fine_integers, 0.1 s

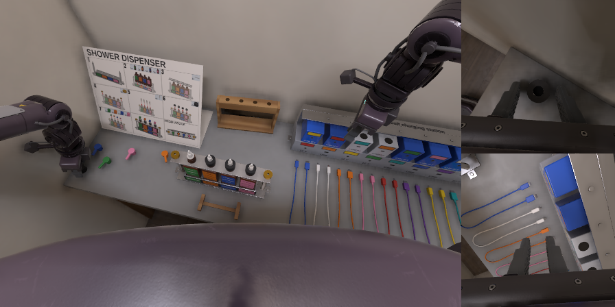R 429 -333 227, 0 0 -100, 84 -55 0, 22. L 434 537 20, -8 35 -93, 98 20 0, 50. Base. Camera 121 0 681, 48 -1 -88, -1 -100 0
42904,-33319,22702,-27617,-14939,17,2155,43393,53709,2049,-17922,-21977,-3275,4992,0,0,0

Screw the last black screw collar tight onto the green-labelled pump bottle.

42945,-33289,22698,-27616,-14938,21,2155,43410,53703,2067,-17926,-21973,-3276,4292,6,9,1
